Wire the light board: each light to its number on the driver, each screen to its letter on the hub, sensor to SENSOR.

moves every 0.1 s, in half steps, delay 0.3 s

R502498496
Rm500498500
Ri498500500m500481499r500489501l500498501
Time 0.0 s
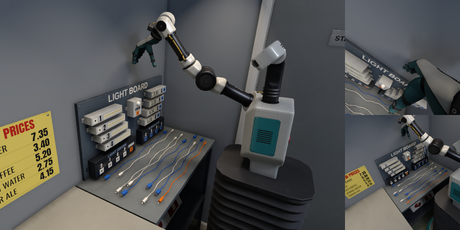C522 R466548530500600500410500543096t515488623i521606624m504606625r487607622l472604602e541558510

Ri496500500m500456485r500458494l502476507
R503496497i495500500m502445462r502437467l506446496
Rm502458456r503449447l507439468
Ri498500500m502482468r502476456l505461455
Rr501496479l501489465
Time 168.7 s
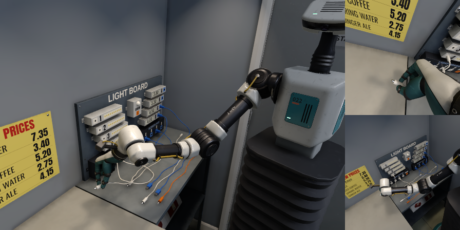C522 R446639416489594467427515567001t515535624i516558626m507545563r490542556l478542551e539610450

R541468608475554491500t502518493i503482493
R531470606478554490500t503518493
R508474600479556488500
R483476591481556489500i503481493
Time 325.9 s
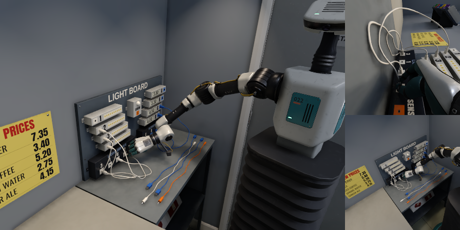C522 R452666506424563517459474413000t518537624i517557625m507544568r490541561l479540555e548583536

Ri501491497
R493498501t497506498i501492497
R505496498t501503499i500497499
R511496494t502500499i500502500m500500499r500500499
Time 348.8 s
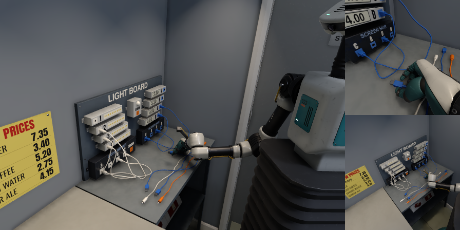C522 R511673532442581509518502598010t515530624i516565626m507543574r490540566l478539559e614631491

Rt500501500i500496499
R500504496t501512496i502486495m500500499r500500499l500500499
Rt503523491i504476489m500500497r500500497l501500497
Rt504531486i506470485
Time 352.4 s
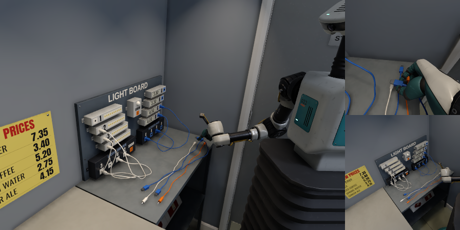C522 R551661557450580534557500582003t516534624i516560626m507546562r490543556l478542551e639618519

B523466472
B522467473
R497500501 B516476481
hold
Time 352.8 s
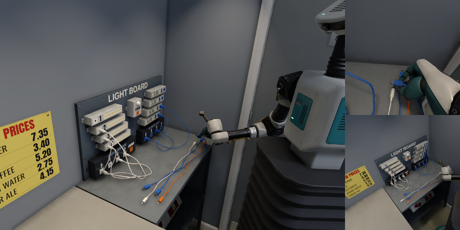C522 R552660565452580537560500580003t516534624i516560626m507546562r490543556l478542551e638618523

hold
hold
hold
hold
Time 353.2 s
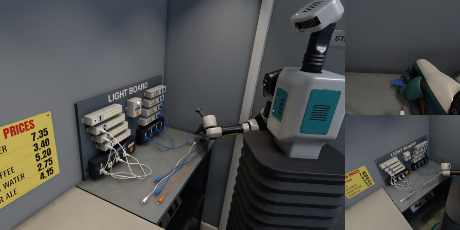C522 R550662579454580538563500577003t516534624i516560626m507546562r490543556l478542551e636618532

hold
hold
hold
hold
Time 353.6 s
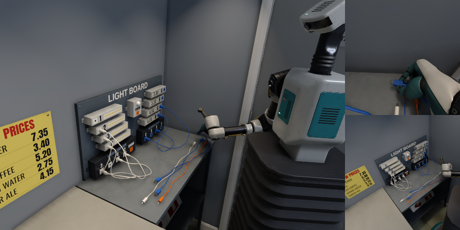C522 R552661576453580538563500577003t516534624i516560626m507546562r490543556l478542551e637618531

hold
hold
hold
hold
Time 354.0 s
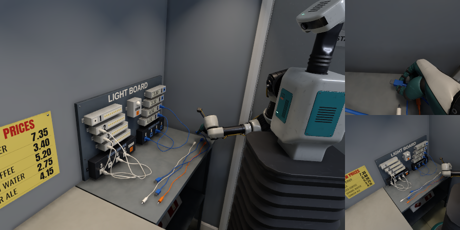C522 R551661577453580538563500577003t516534624i516560626m507546562r490543556l478542551e637618532

R481498509500498500500
R463500519500496500500
R440500530500492500500
R428502538500490500500
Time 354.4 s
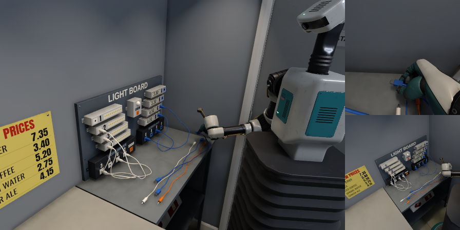C522 R551661577453580538563500577003t516534624i516560626m507546562r490543556l478542551e637618532

R419502543500490500500t502515495i502483494
R418504542500490500500t502519493i502480492m500500501
R415504534500490500500t503522492i504477490
R413504527500488500500t503524490i505475489
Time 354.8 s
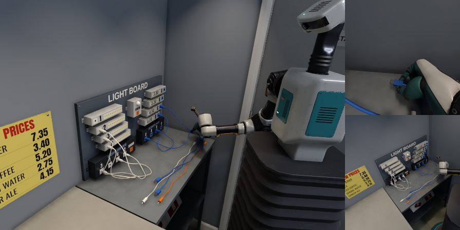C522 R540662584451580535559500581003t516534624i516560626m507546562r490543556l478542551e628619532

R410504514500486500500t503527488i505472487
R411504504502486501500t503530486i506470485
R412504500502488501500
R419504501500490500500t503529487i505469485
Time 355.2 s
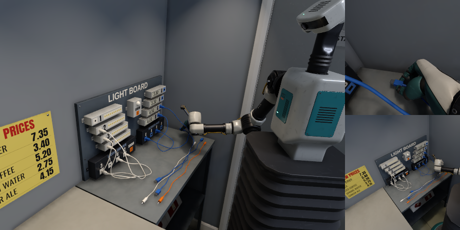C522 R523663591449580532553500585003t516535624i516559626m507546563r490543556l478542551e612621530

R431502506500492500500
R446500509
R464498508
R476498505t501523491i504475489m500500499
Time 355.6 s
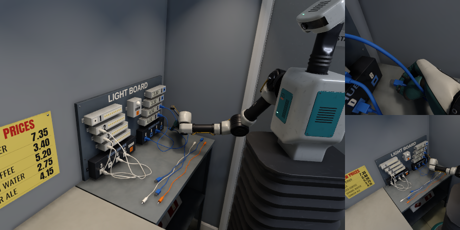C522 R506665592447580528546500589003t516535624i516559626m507546563r490543556l478542551e596621524

R488496501t500515495i502483494l500500499
Rt501514496i502484495
Ri502484494
R503496499
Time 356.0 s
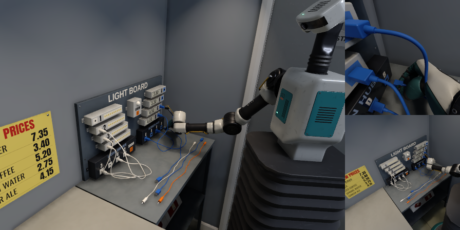C522 R499666594447580527545500589003t516535624i517559626m507546562r490543556l478542551e585618522

hold
hold
R497494503501502498500
R493494506502504496500
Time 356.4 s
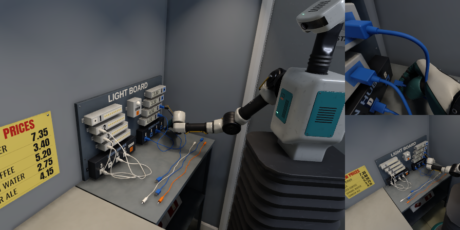C522 R499665594447580527545500589004t515533625i516559626m507546562r490543556l478542550e584618522

R490494507
R491496505
R492496503
R493496501
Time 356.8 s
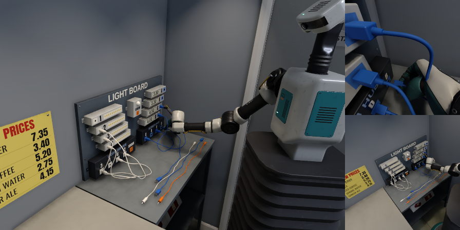C522 R498665595448581528546499589004t515533625i516559626m507546562r490543556l478542550e582617522

R493494501
R491492500t502520493i503481493m499500501l500500501
Rt503523492i504478492
Rt504526490i505476489
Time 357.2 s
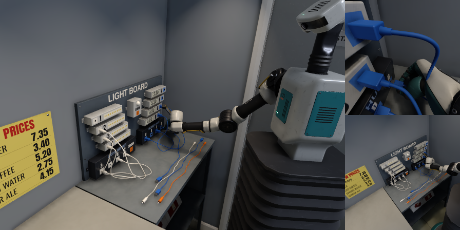C522 R496665596449581529547498588004t514533625i516559625m507546562r490543556l478542550e579615521

Rt505528488i505472487
Rt505531487i506469485
Rt506532486i507468484
R495494498i506468484
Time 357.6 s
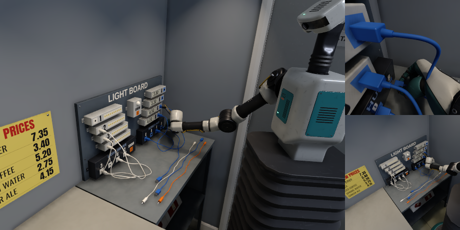C522 R496665596449581529547498588003t513534624i516559626m506545563r490543556l478542551e578614521

R500494496
R502496495
R507496494500500500500
R510496493t504529487i505471486
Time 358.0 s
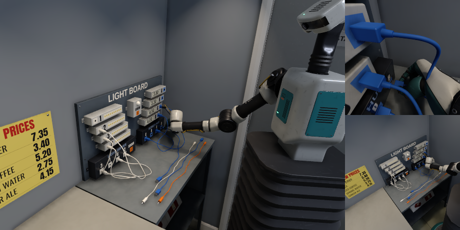C522 R496665596449581529547498588003t513534624i516559626m506545563r490543556l478542551e578614521

R509494495t503521492i503479491m500500499l501500499
Rt503516495i502484494
hold
hold
